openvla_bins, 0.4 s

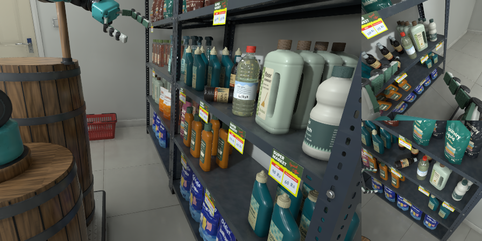R -144 -299 761, 82 57 -5, -48 63 -61, 116. Camera 1130, 4 -94 -34

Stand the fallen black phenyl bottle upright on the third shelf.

172 152 177 111 105 138 240
